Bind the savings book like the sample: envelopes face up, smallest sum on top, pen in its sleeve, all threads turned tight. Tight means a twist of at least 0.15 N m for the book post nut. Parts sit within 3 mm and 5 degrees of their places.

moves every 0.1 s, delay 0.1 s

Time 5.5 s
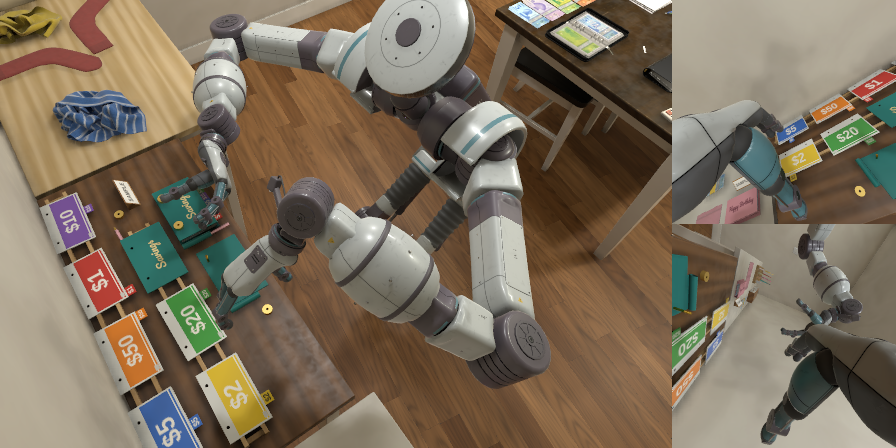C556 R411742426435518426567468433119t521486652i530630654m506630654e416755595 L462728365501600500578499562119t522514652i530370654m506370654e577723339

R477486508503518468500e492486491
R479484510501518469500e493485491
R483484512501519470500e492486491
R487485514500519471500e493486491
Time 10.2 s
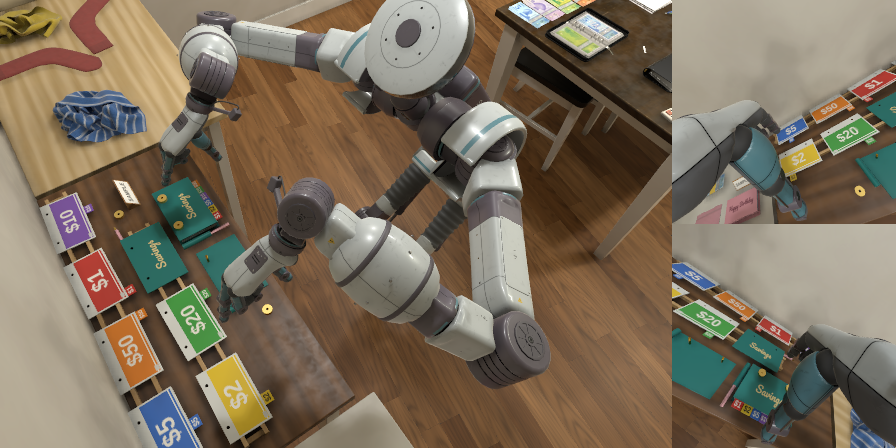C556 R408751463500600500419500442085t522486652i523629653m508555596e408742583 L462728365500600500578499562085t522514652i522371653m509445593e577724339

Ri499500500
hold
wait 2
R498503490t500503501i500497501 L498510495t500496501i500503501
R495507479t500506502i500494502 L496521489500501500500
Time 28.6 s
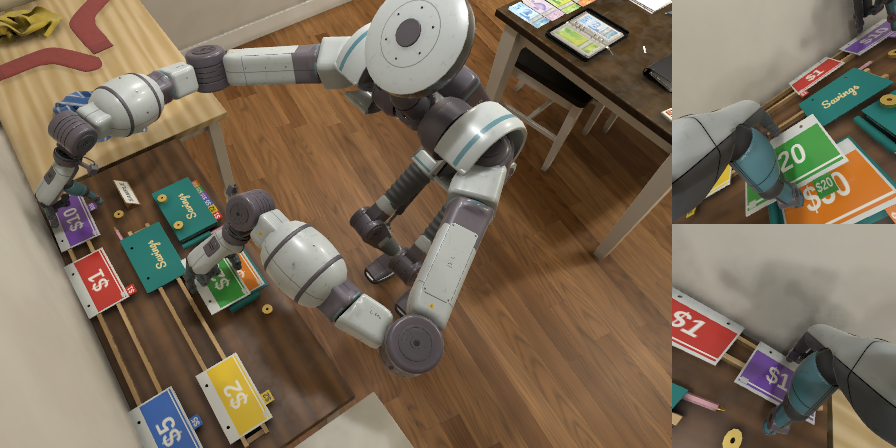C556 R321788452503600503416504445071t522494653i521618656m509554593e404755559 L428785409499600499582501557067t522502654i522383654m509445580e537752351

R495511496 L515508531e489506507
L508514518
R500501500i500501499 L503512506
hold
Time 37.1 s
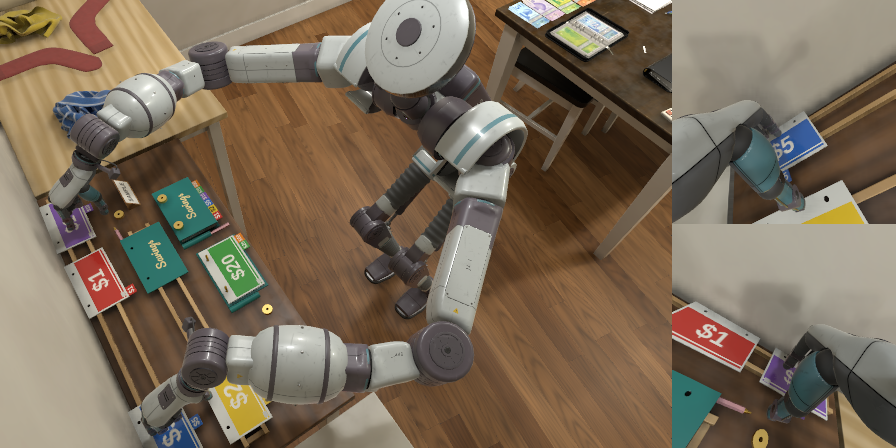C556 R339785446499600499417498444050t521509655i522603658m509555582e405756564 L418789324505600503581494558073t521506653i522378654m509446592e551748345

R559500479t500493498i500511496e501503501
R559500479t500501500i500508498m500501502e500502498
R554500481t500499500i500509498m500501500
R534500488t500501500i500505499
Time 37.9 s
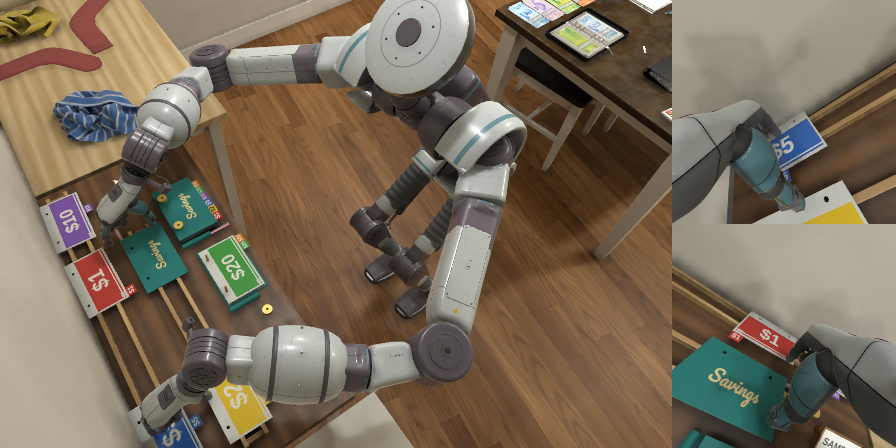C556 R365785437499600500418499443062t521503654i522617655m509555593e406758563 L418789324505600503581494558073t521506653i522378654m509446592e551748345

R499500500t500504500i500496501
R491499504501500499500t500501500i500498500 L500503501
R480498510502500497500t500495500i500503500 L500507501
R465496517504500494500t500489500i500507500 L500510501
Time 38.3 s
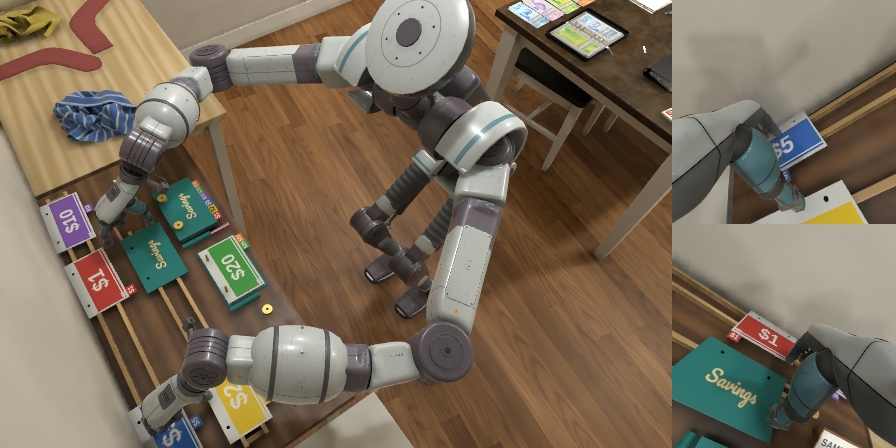C556 R362785439501600501418501443061t521504654i522615655m509555593e406757563 L418790324505600503581494558073t521506653i522378654m509446592e551749345

R455495521505500492500t500490500i500507500 L500509500
R448493524506500491500 L502506502
R446494525506500491500e494484483 L505503503
R447496525506500491500 L508501505
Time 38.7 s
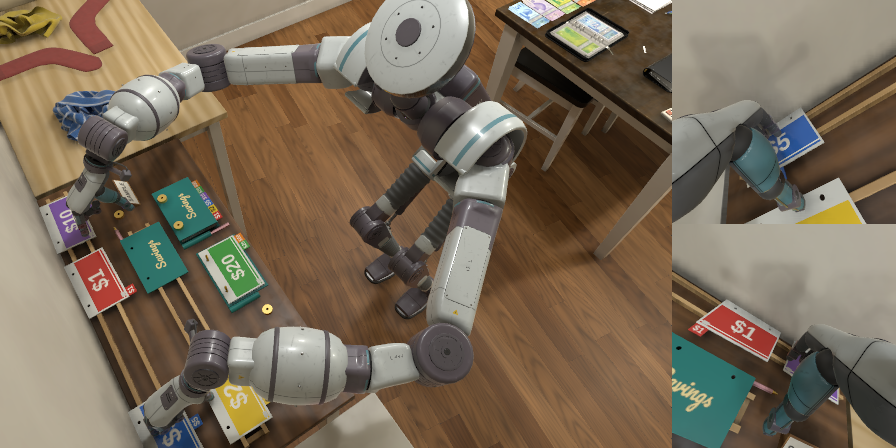C556 R342783448514599509419516444075t521494654i522622655m509555593e404753558 L419793325505600502581495558074t521506653i522378654m509446592e552750345

R451498524505500493500 L510500506
R464506517504500496500 L509500506
R477511512 L508500505
R490511505 L504495503501500499500
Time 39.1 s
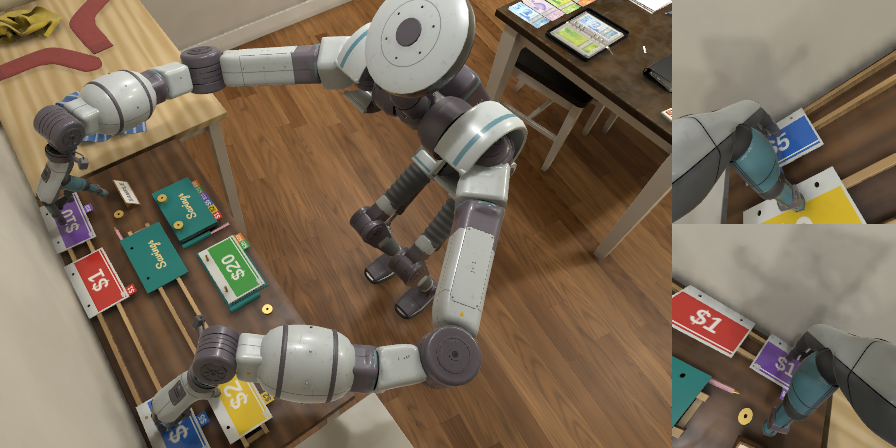C556 R327784455521597514421526445075t521494654i522622655m509555593e403750551 L422793327505600502581495558074t521506653i521378654m509446592e555750344

R496505503 L501490500
R499500500500500500500 L490491494500500501500
L480499487498500503500
L474505482497500504500e482500506
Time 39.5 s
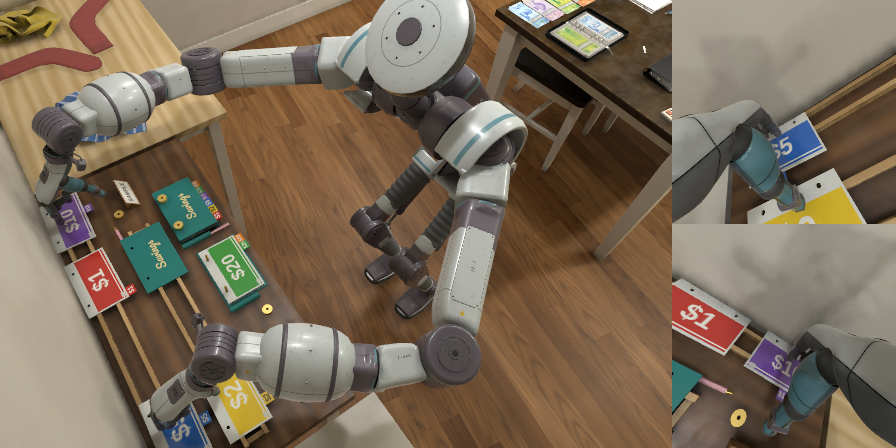C556 R326785456521597514420526445075t521494654i522622655m509555593e403750551 L419790325504600502581496558074t521506653i522378654m509446592e552750345

L476506483497500503500
L485503489498500502500
L494500496
hold
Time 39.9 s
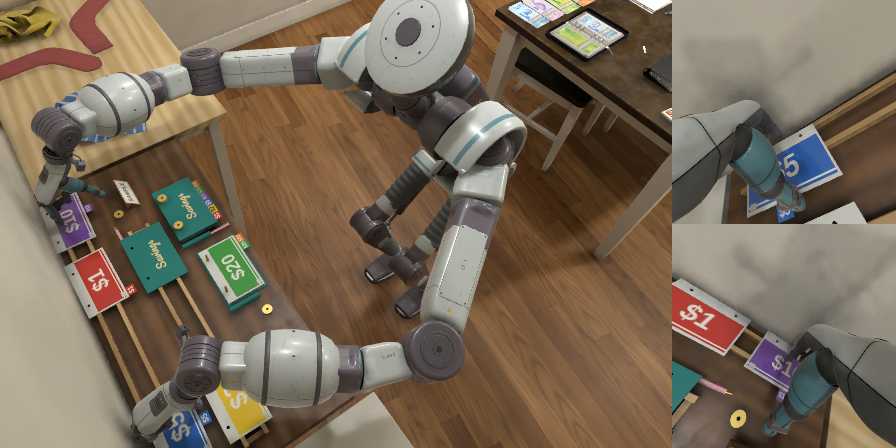C556 R326785456521597515420526445075t521494654i522622655m509555593e403750551 L413792320501600500581499558073t521506653i522379655m509446592e547750346

hold
hold
R501506501500501500500 L501502500500503501500t500502500i500497500
R503510501500502500500 L502503500500505501500t500504500i500494499
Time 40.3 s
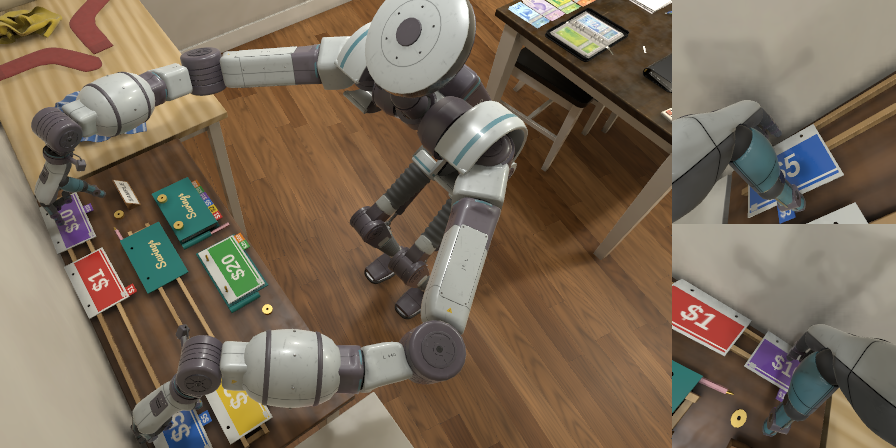C556 R326786456521597514420525445075t521494654i522622655m509555593e403750551 L413792320501600500582500557074t521507653i521378655m509446592e548750346

R503512501 L502507499500504501500
R501509500 L500509499i500495498
R502506502 L499512499i500494498
R504503503 L499512499
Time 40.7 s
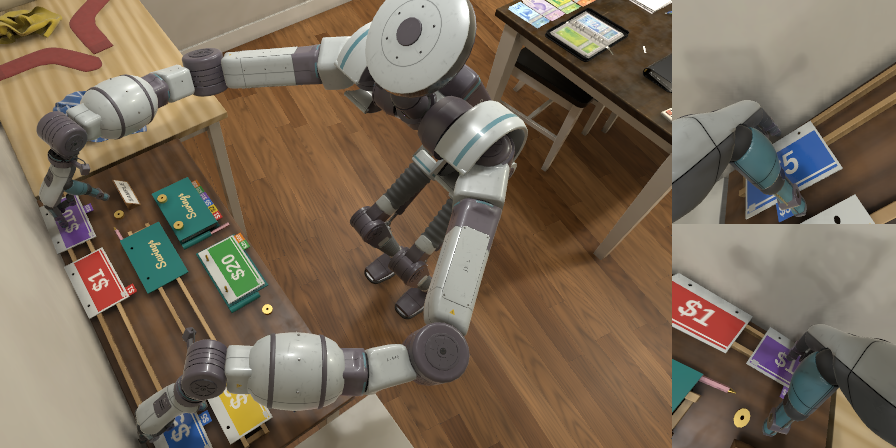C556 R327789456521597514419525446075t521494654i522623655m509555593e403752553 L413795320500600499584501554078t521510653i522377655m509446592e549752346

R508503505 Li500493498
R509503506i500498500 L500503500i500492497
R509502506
R507502505i500497500e501498509 L499501499
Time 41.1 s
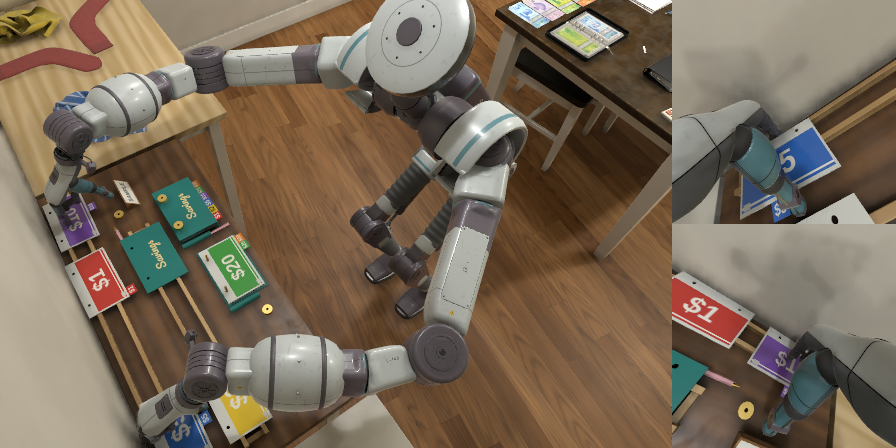C556 R330789459520597514419524446075t521493654i521623654m509555593e404753557 L413797320499600499584501554079t521510653i522375654m509446592e550753346

R504497502 Li500493498
R500492500500500500500i500498500
R491493494497500504500 Li500493497
R484498490494500509500i500501500
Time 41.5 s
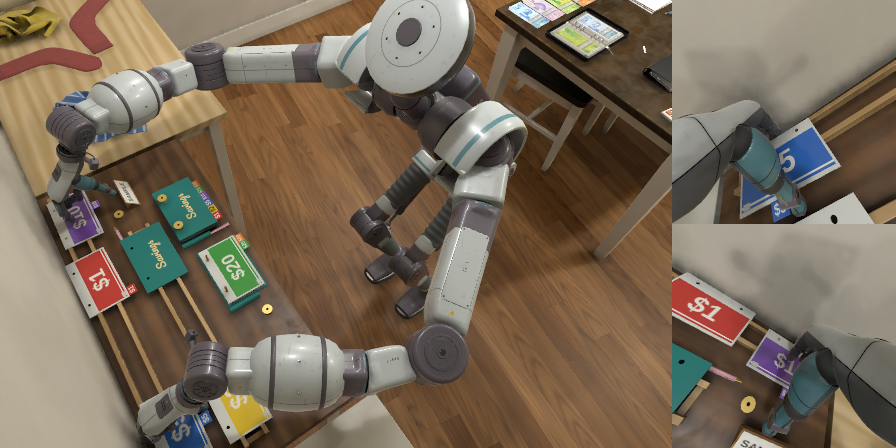C556 R330786458518598512419522446074t521493654i521621654m509555593e404752559 L413797320499600499584501554079t521510653i522375654m509446592e550753346

R477504486492500512500
R475506485492500514500 Li500494498
R480511488493500511500 Li500496499
R488514492495500508500 Li500499500
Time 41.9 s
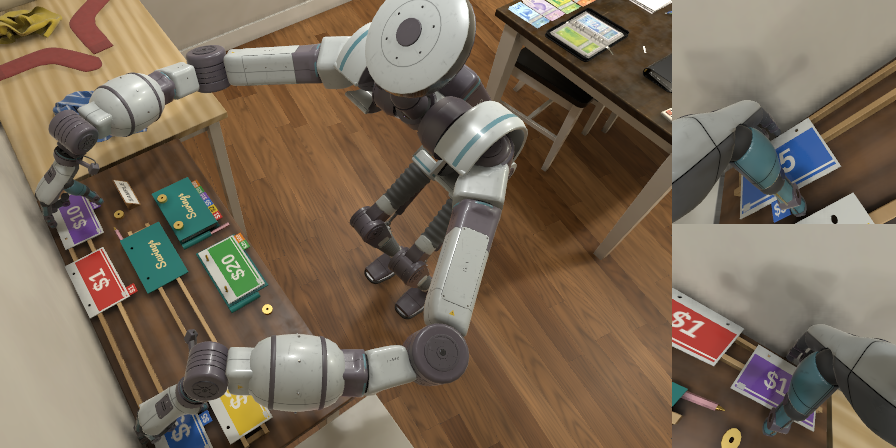C556 R321789452503600502417503445075t521493654i521622654m509555593e404756559 L413797320499600499584501554079t521510653i522376653m509446592e550753346

R494511496 Li500501501
Li500504502
Li500504501
Li500504501
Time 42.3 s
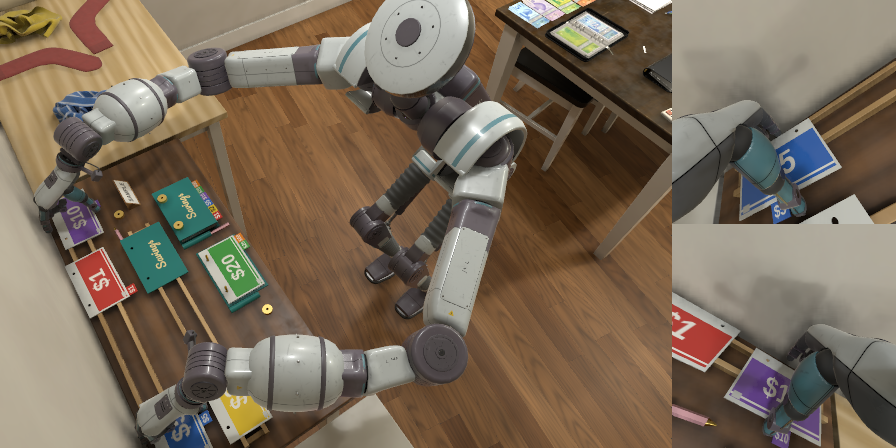C556 R319791451499600500417499445074t521493654i521622655m509555593e405757560 L413797320500600499584501554077t521510653i522379655m509446592e549753346

Li500497499
R500500501t500497499i500504499 Li500494499
R501501503t500496499 Li500494499
R502504503499499500500
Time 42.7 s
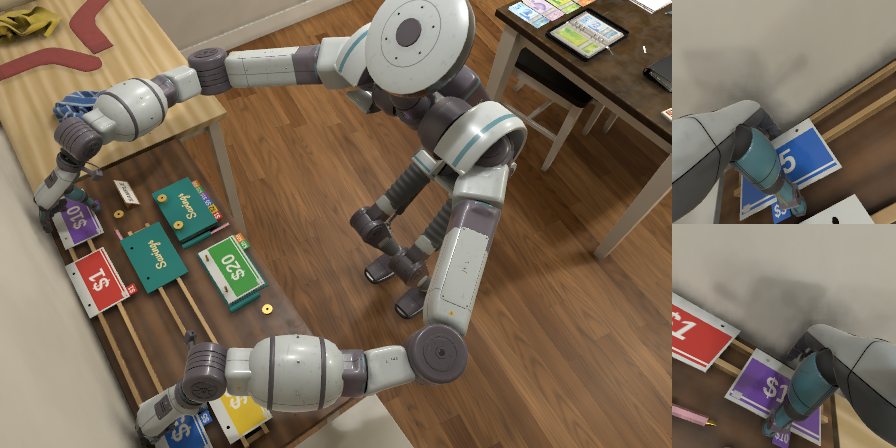C556 R320791452499600500417499445077t521491653i521624654m509555593e405758560 L413797320500600500584500554078t521510653i522377655m509446592e549753346

R501508502i500503499e501500505 Li500496499
R500511500i500501500
R500511500 Li500496499
R500510499 Li500495498
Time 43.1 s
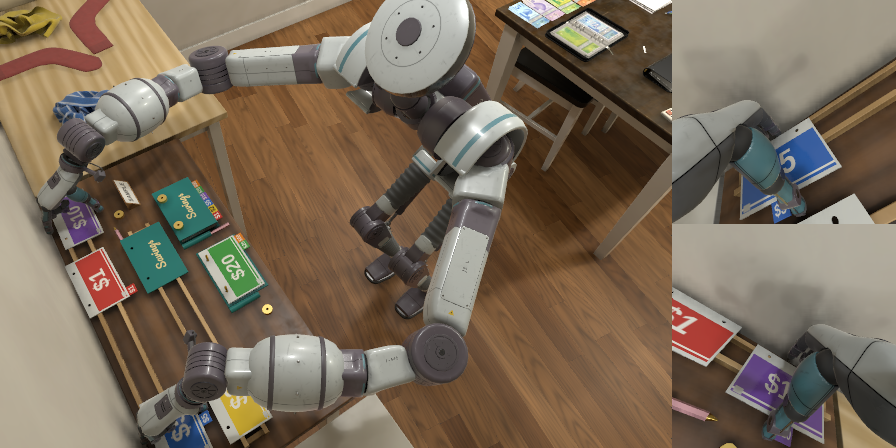C556 R320795452499600499417499444080t521489653i521626654m509555593e405758562 L413797320500600500584500554078t521510653i522377655m509446592e549753346

hold
Li499494498
Li499493498
Li499492497
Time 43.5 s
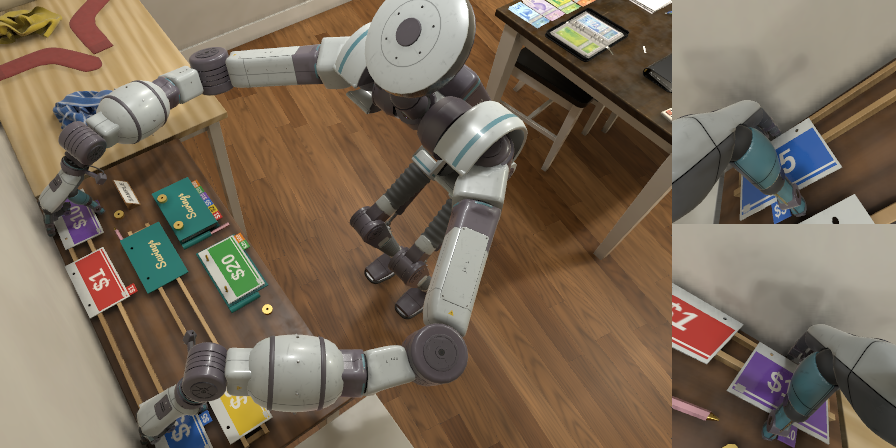C556 R320796452499600499417499444080t521489653i521625654m509555593e406759562 L413797320500600500584500554078t521510653i521377655m509446592e549753346

Rt500504501i500496501 Li500492497
R500501500t500508501i500492501
Rt500511501 Li500491497
Rt500506500i500496500
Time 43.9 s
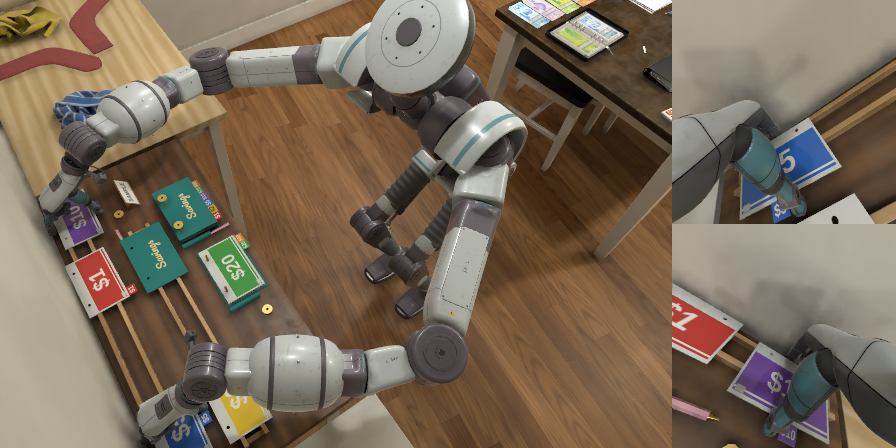C556 R320796452499600499417499444070t521497654i521619655m509555593e406759562 L413797320500600500584500554078t521510653i522377655m509446592e549753346

Rt500500501 Li499490497
Rt500505501i500492501m500499497 Li499490497
Rt500512502i500486502m500499496
Rt501515501i501486502 Li500490497
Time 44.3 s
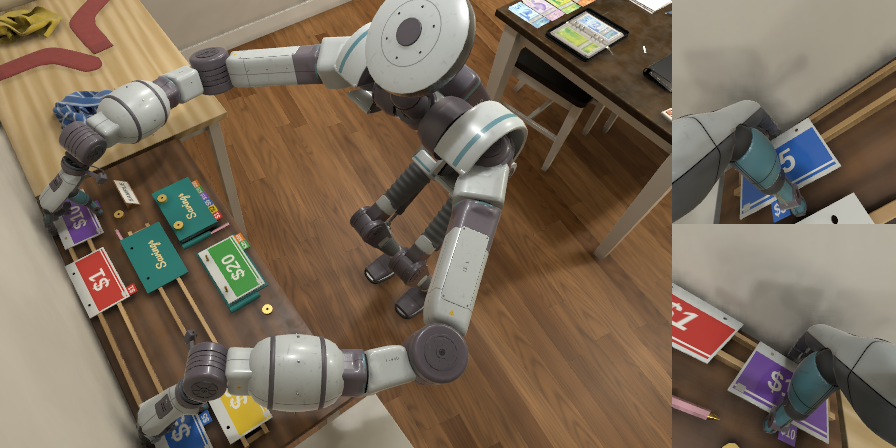C556 R320796452499600499417499444068t521497654i521617655m509554590e406759562 L413797320500600500584500554079t521510653i521375654m509446592e549753346

Rt500515501i501485502m500500496
Rm500500496
Rm500500496 Li500490496
Rm500500496
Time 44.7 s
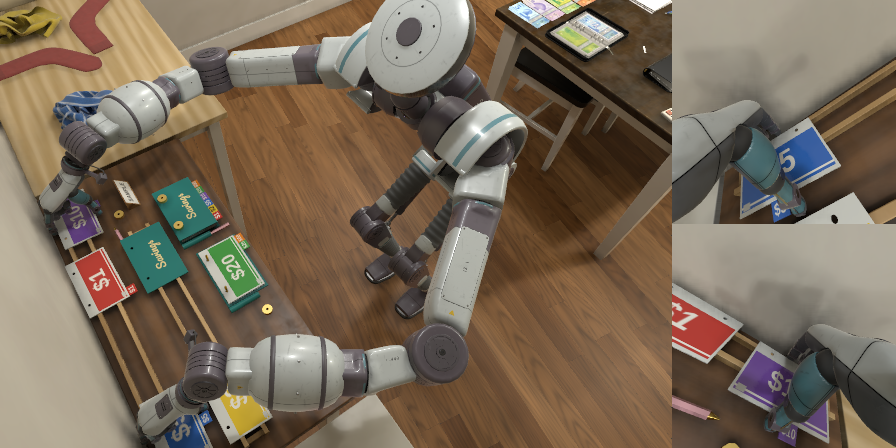C556 R320796452499600499417499444067t521498654i521617655m509554585e406759562 L413797320500600500584500554079t521510653i522375654m509446592e549753346

Li500489496
Rm500500496
hold
hold
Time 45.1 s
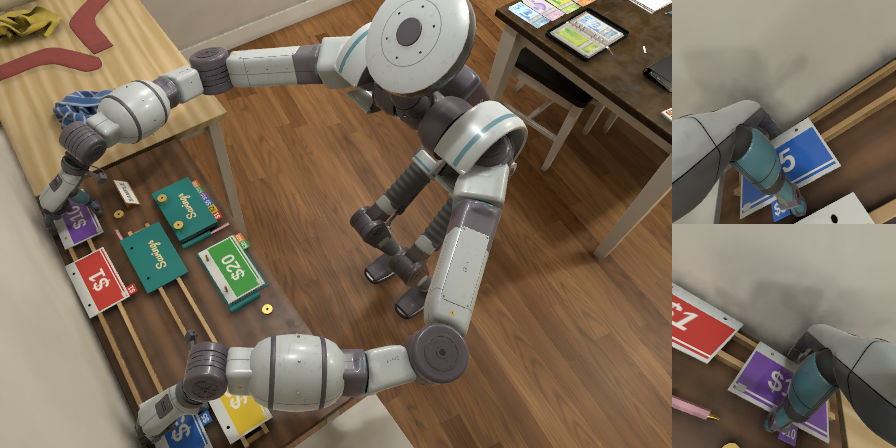C556 R320796452499600499417499444067t521498654i521617655m509554581e406759562 L414797320500600500584500554079t521510653i522375653m509446592e550753346

R500499500m500501498 Li500491497
R500491500 Li500493498
R502481500 Li500495498
R511473497 Li500496499
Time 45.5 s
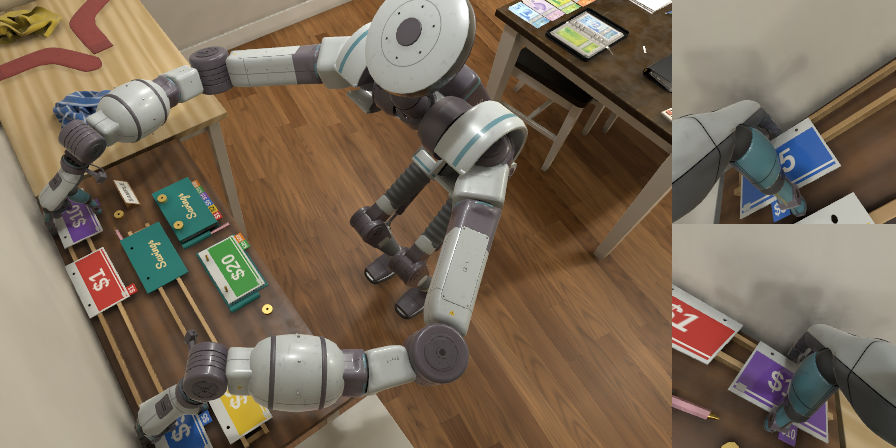C556 R320793452499600499417499444067t521498654i521617655m509555579e405758562 L413797320500600499584501554079t521510653i522376654m509446592e550753346

R524472493 Li500498499
R540481487 Li500499500
R551492483e502499510 Li500501500
R557500480e502501508 Li500503501
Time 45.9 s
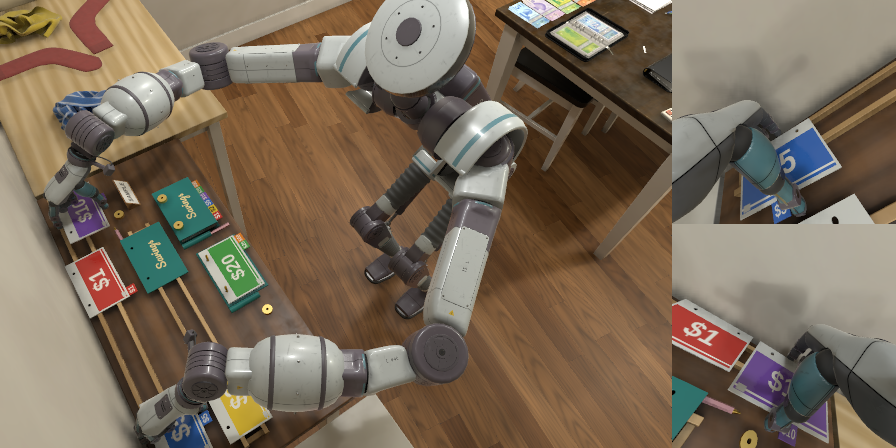C556 R335785448499600499417498444067t521498654i521617655m509555579e406756565 L413797320499600499584501554078t521510653i522377654m509446592e549753346

R558501480e501502504 Li500504501
R559501479e501504500 Li500499501
R559501480 Li500495500
R558500479
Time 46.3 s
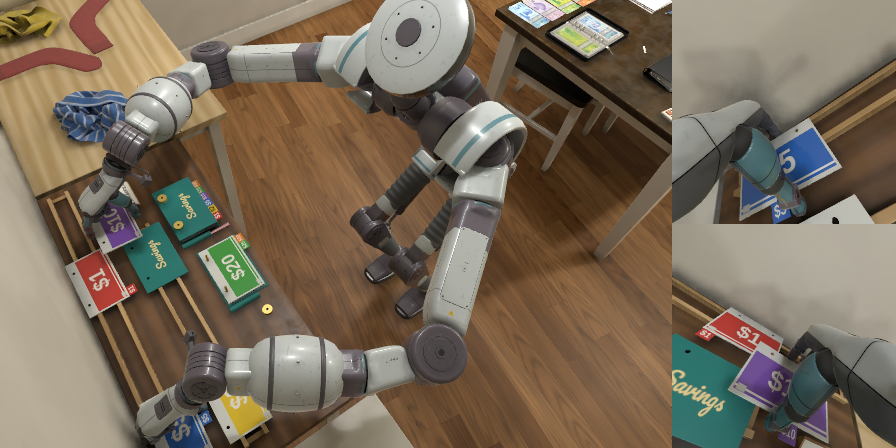C556 R358785441498600499417498444067t521498654i521617655m509555579e406757566 L413797320500600500584501554078t521510653i522378655m509446592e549753346

R558501479501499499500 Li500496499
R558501479e498505486
R558501479e497504484 Li500496499
R558501479e497504480
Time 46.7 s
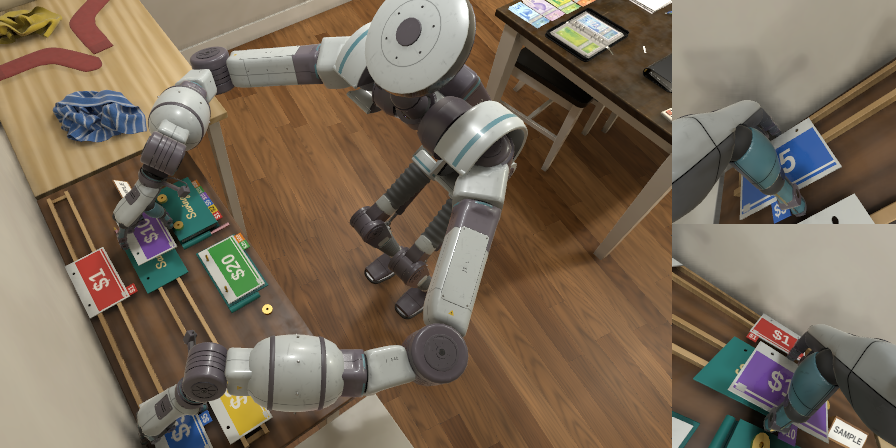C556 R382785433498600499417498444067t521498654i521617655m509555579e406760561 L413797320500600500584501554078t521510653i522377655m509446592e549753346

R558501479e497506476 Li499495498
R557500479e497505473 Li499495498
R558500479 Li499494498
R558500479500499500500 Li500493498
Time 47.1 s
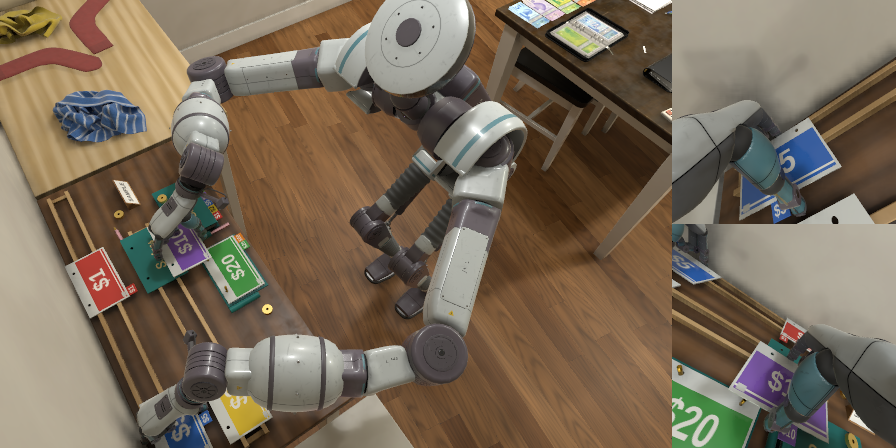C556 R405785426499600499418498443067t521498654i521617655m509555579e405762551 L413797320500600500584500554078t521510653i521377655m509446592e549753346

R557500480 Li500492497
R554501481
R549502482e501505463 Li500492497
R535509487
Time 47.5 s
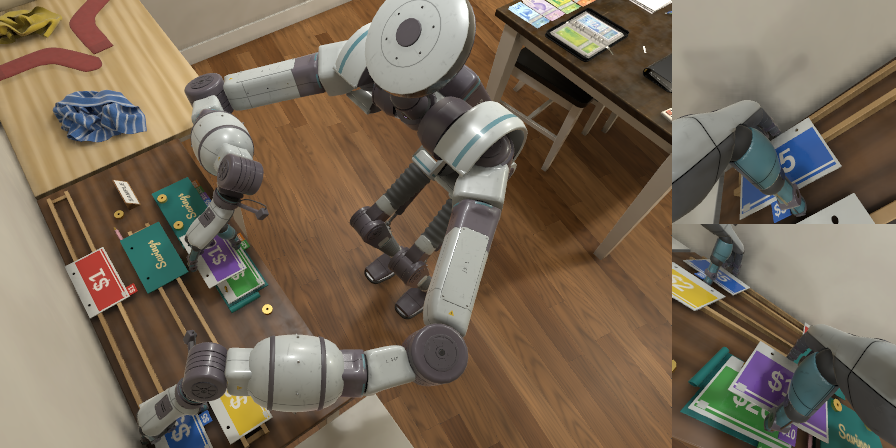C556 R427786418498600499418498443067t521498654i521617655m509555579e406766536 L413797320500600500584500554078t521510653i522377655m509446592e549753346

R519513493 Li499490497
R507512498
Li499490496
hold
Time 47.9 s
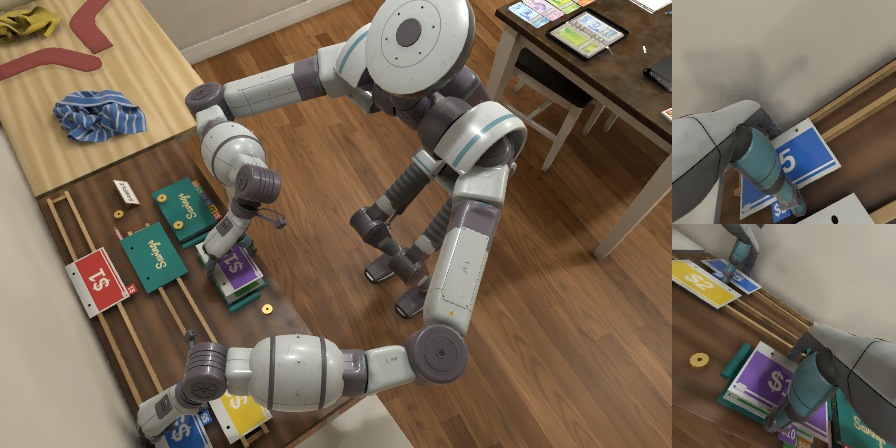C556 R432789417498600499418498443067t521498654i521617655m509555579e407768532 L413797320500600500584500554079t521510653i521376654m509446592e549753346

Li500490497
Li500490497
hold
Rt501514501m500501500 Li500490496
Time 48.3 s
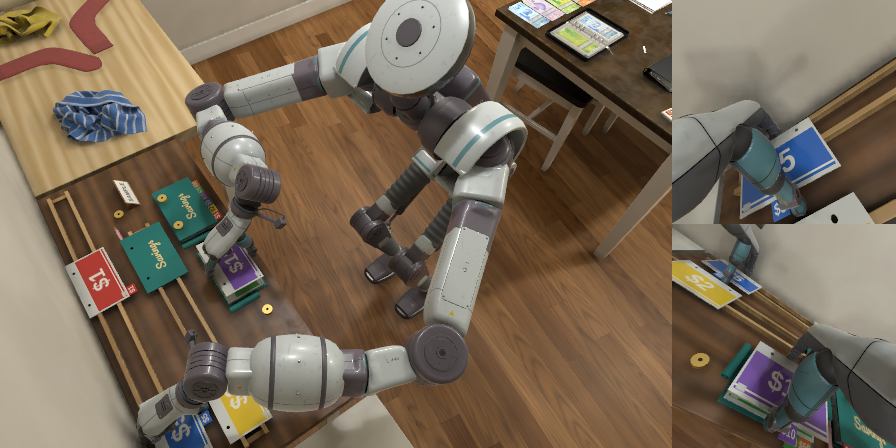C556 R432789417499600499418498443067t521498654i521617655m509555579e407768532 L414797320500600500584500554079t521510653i521375654m509446592e549753346

R499501500
hold
Li500489496
Li500491497
Li500493498
Li500495499
Li500497499
R499502499501500500500 Li500499500
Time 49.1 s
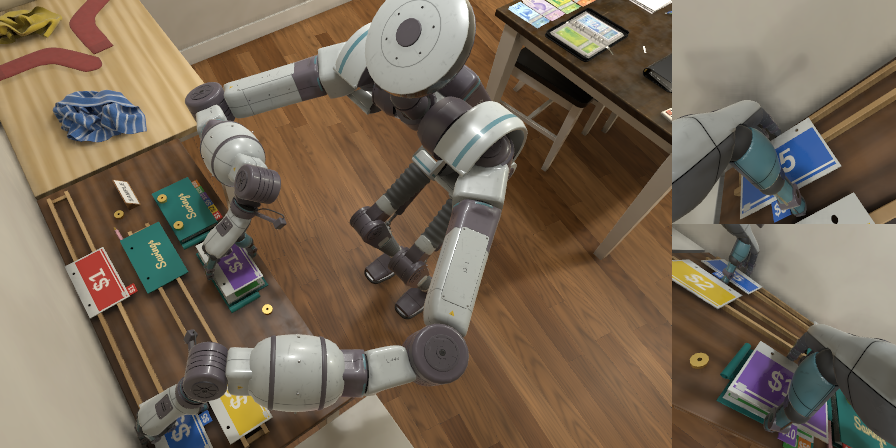C556 R432789417499600499418498443068t521498653i521617655m509556579e407768533 L413797320500600499584501554078t521510653i522376654m509446592e549753346

R500504499502499501500 Li500499500
R500506499502499502500 Li500501500
R500505499 Li500502501
R500505500 Li500503501
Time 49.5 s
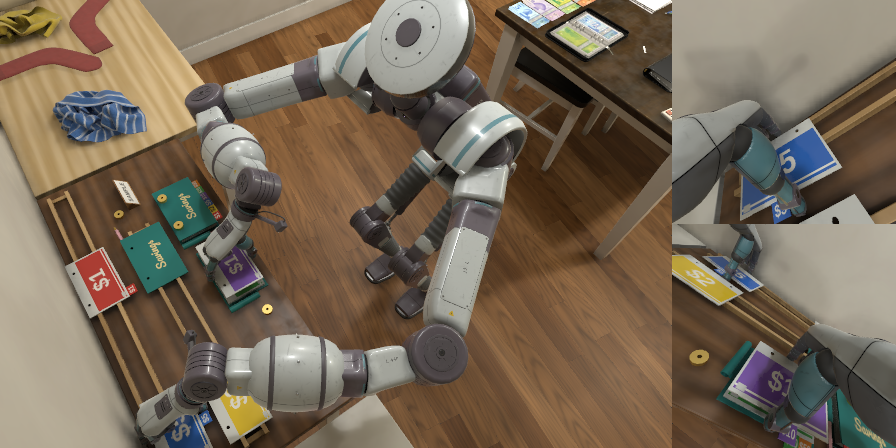C556 R432791417497600501419498442068t521498653i521617655m509556579e407768532 L413797320500600499584501554078t521510653i522378654m509446592e549753346

R500504500 Li500499500
R500505500 Li500496499
R500505500
hold
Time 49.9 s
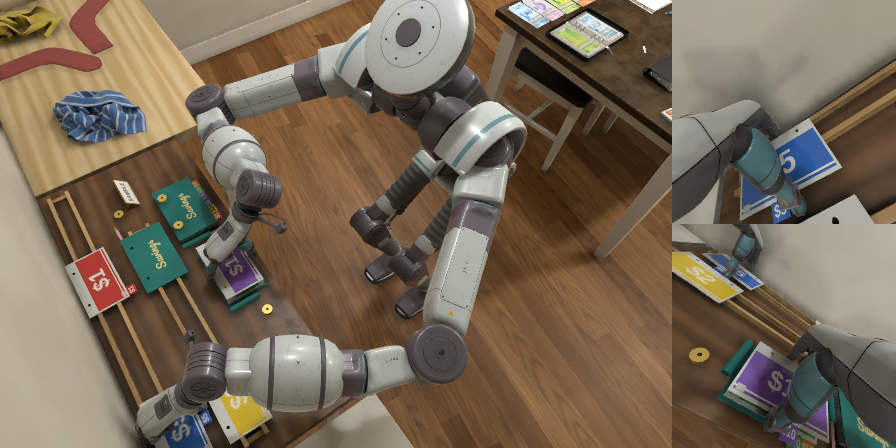C556 R432793417497600501419498442068t521498653i521617655m509556579e407769532 L413797320500600500584501554078t521510653i522377655m509446592e549753346

Li500496499
hold
Li500495499
hold
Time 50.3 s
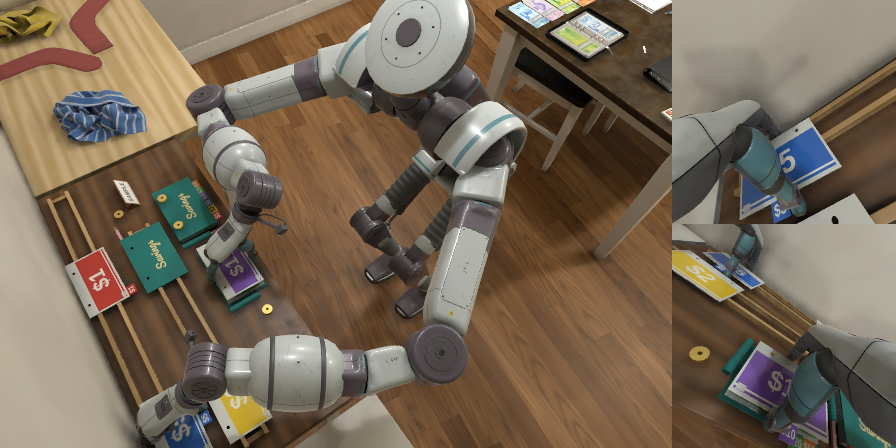C556 R432793417497600501419498442068t521498653i521617655m509556579e407769532 L413797320500600500584500554078t521510653i522376655m509446592e549753346

R500502500t501510501i500490501 Lt500498500i499501500
R500505500t500503500i500497500 Lt500494500i499505500
R499509500t500499500i500501500 Lt500491500i500508500
R499509500 Li500506499
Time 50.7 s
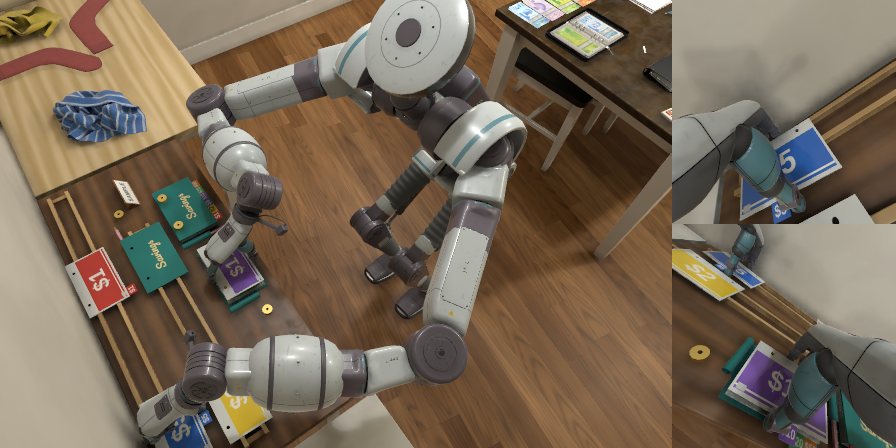C556 R432795417497600501419498442070t522497653i521618655m509556579e407770533 L413797320500600500584501554071t521505653i521382656m509446592e549753346

R499507500t500499500i500501500 Lt500496501i501500500m500500499
R500504499 Lt500491503i500505502m500500496
Rt500497500i500503500 Lt500486503i500511503
Rt500493499i500507499m500499505 Lt500488502i500513502m500500496
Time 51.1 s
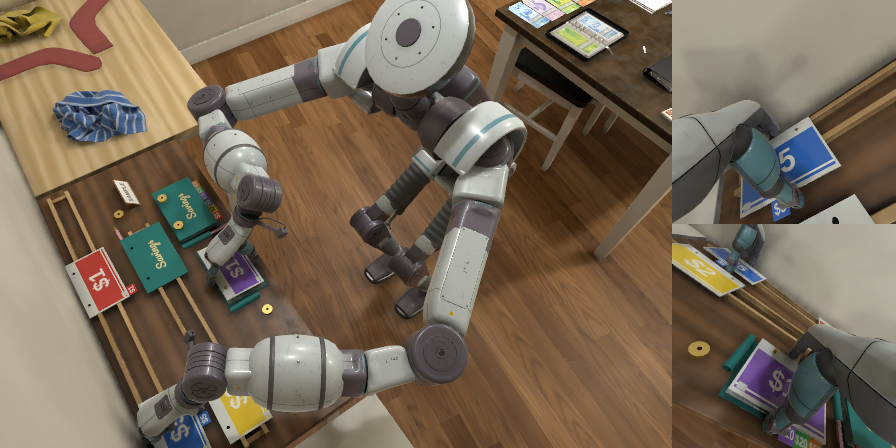C556 R432797416497600501419498442075t521493653i521621655m509556579e408771533 L413797320500600499584501554068t521502654i521382656m509446589e549753346

Rt500490498i500509498m500498509 Li501514502m500500496
Rm500498509 Lt500488501m500500496
R500497500t500497500m500500507 Li501512502m500500496
R500488500i500502500m500500505e497491498 Lm500500496
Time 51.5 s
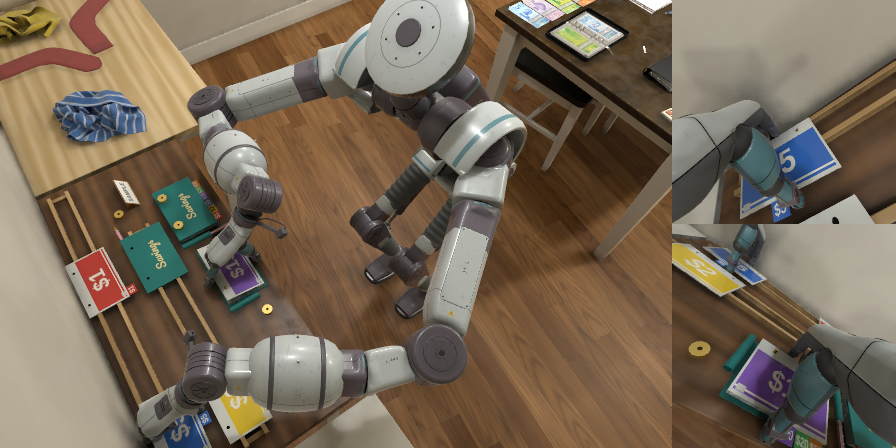C556 R432797416497600501419498442086t521485651i521628653m509554589e408771533 L413797320500600500584501554068t521503654i522383656m509446584e549753346

R498476500e495484497 L500498500
R489467500m500500502 L501489500m500500496
R478467499499500501500 L502479503e501489498
R461478498 L504472513e503485496
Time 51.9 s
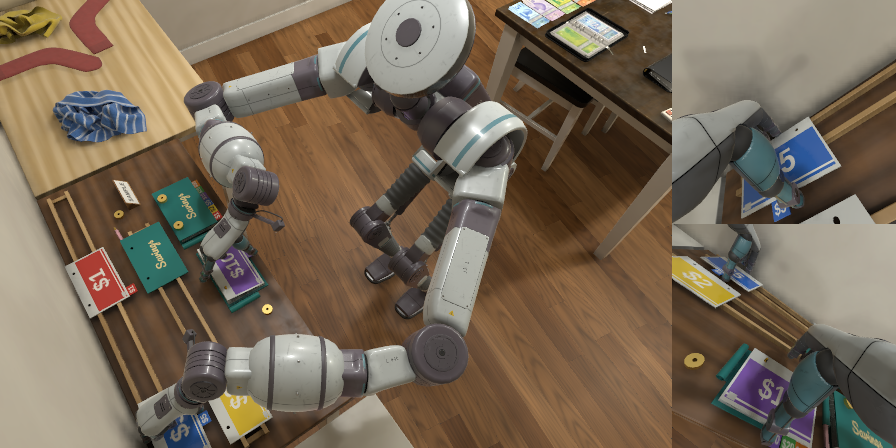C556 R428786416496600500419497442085t522486652i521628653m509554592e406765532 L413793320499600499584501554068t521502654i522382656m509446580e549751346

R447491497498500502500 L506473526t501487502m500499499
R439500496498499502500 L508483542
R438501496497499502500e499496519 L510493553
R439501496497499502500e499495516 L511500559
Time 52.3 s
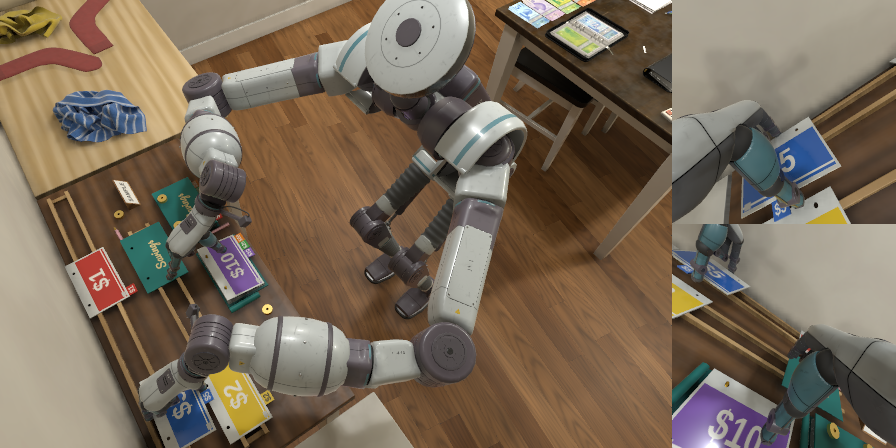C556 R406784414495600498419495441085t522486652i521628653m509554592e405762539 L416785335499600499584501554068t521502654i522382656m509445579e552749344

R439500496497499503500e499495513 L511500559501499499500
R439501496497499503500e500497509 L511500560
R438501496497500503500e500498506 L511501560501499499500
R438501496497500503500e500499502 L511501559
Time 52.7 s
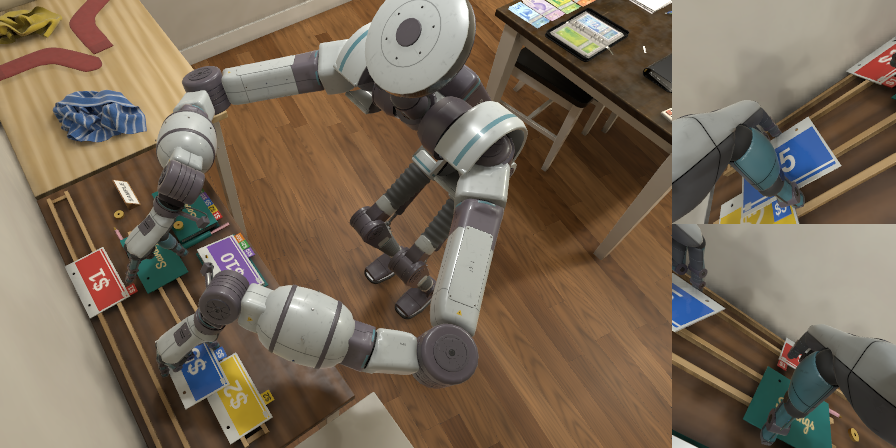C556 R381783411492600495420491441084t522486652i521628653m509554592e404760542 L420785358499600499583501556068t522502654i522382656m509445579e553750345

R440502495497500503500e499499499 L511501559
R444504495497499503500e499498496 L510500559500499499500
R451508496497499503500 L510500560
R464513498 L510500560
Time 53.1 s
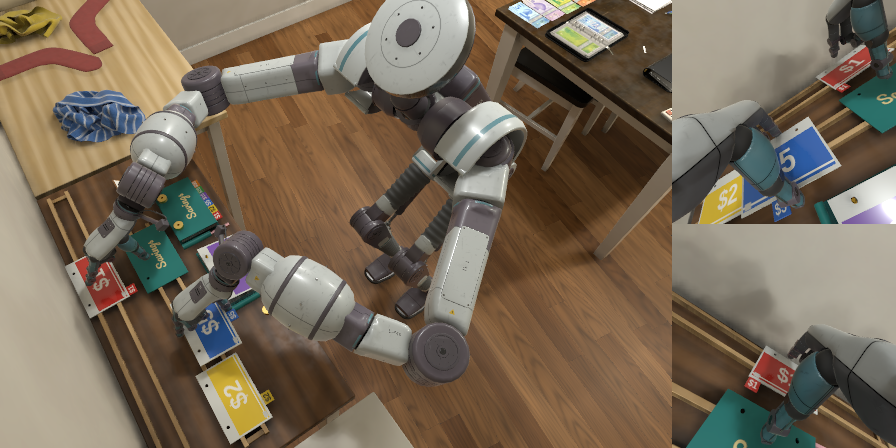C556 R359785409489599492421487440084t521486652i521628653m509554592e404759540 L423785382499600499582501557068t522502654i522382656m509445579e548751346

R479516499 L511501559e478502509
R492511499 L511501559501499499500e475501511
R498505499 L511500558e473501513
L510500556e472503514
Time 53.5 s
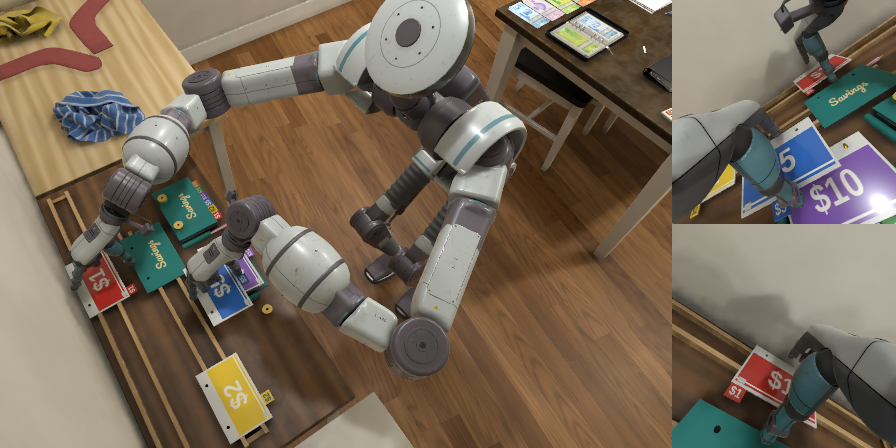C556 R353789408488599491421485440084t521486652i521628653m509554592e404761540 L427785406499600499582501558068t522502654i522382656m509445579e538752350

L509502549e474504514
L506509533e482506511
L503513517
L501511506
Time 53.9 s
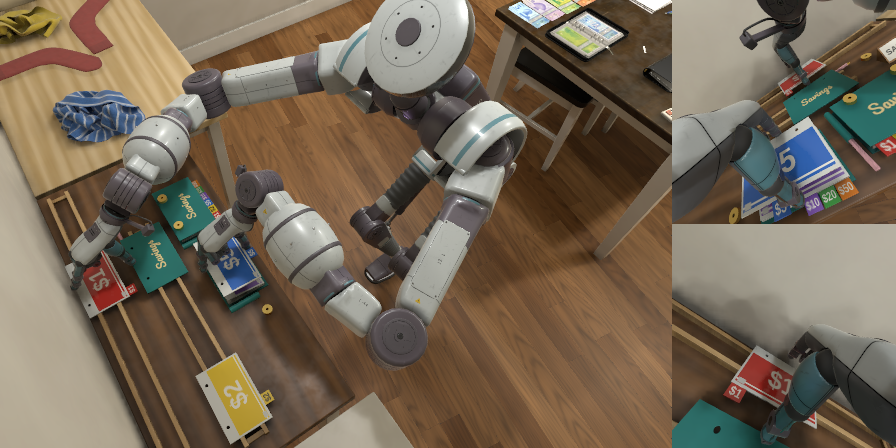C556 R353789409488599491421485440084t521486652i521628653m509554592e404761540 L429788420500600499582501558068t522502654i522382656m509445579e531754355

hold
hold
hold
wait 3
Lt502488501i500513502
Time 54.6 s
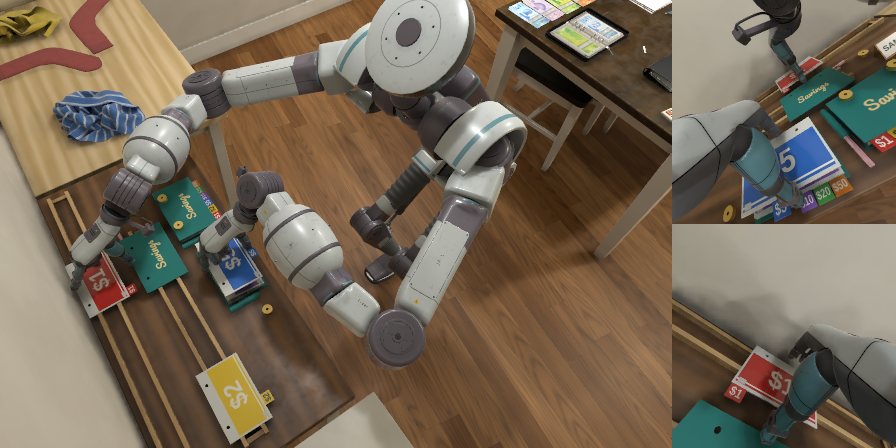C556 R353789408488599491421485440084t521486652i521628653m509554592e404761540 L429789421500600500582500557068t522502654i522382656m509445579e530755355

hold
hold
hold
hold
L501501499498500500500t499487502
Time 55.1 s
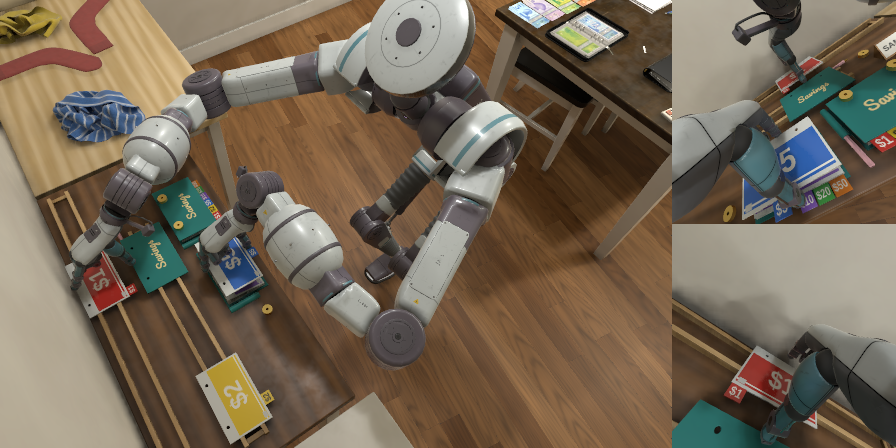C556 R353789408488599491421485440084t521486652i521628653m509554592e404761540 L429789421500600500582500557068t523503654i521383656m509445579e530755355

L501503498497499499500
L501504499
L500504500499500499500
L501504500
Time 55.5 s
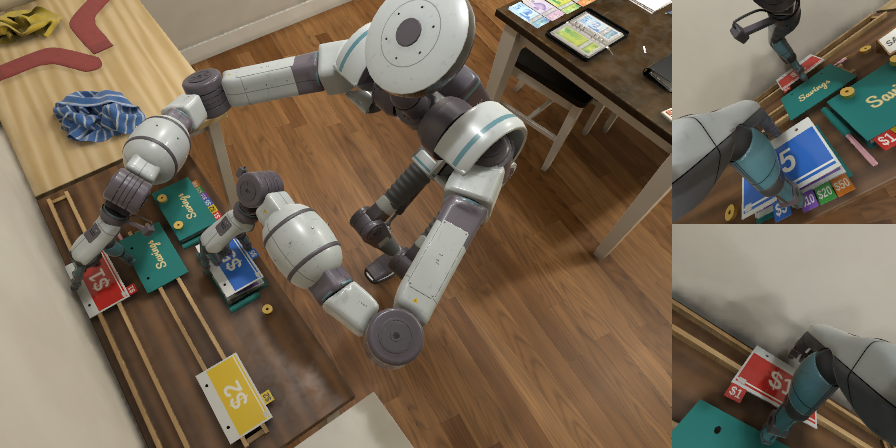C556 R353789408488599491421485440084t521486652i521628653m509554592e404761540 L430790420501600497582501558069t522503654i521383656m509445579e530755355

L500504499
L500504499
L500504500
L500504500
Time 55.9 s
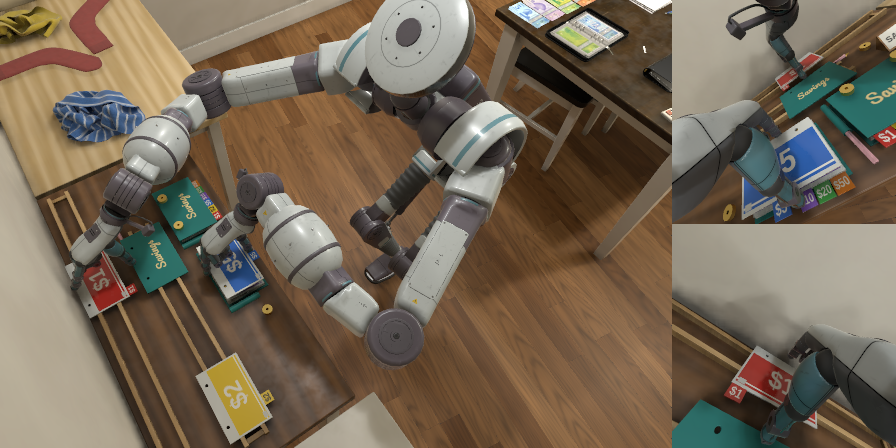C556 R353789408488599491421485440084t521486652i521628653m509554592e404761540 L430792420501600497582501558069t522503654i521383656m509445579e530756355

L500504500
L500503500
hold
hold
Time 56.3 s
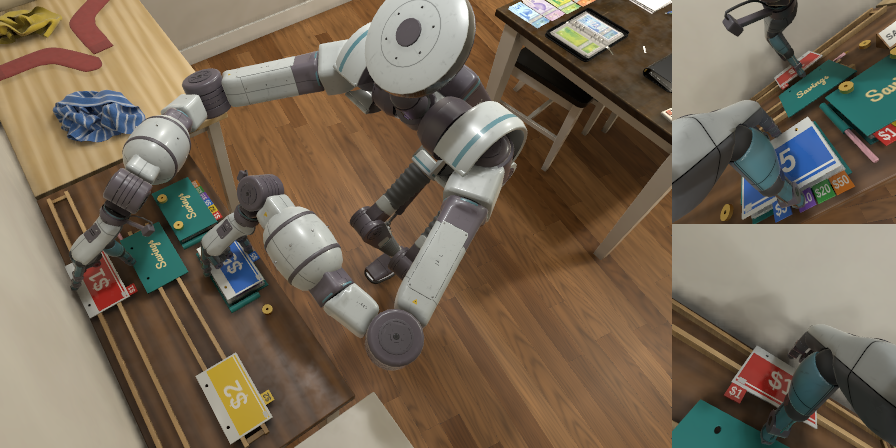C556 R353789408488599491421485440084t521486652i521628653m509554592e404761540 L430793420501600497582501558069t522503654i521383656m509445579e530757355

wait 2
Lt499488501i501513502
Lt499489501i501511502
L500501500t500495501i501505501
L500503500t501500500i499500500
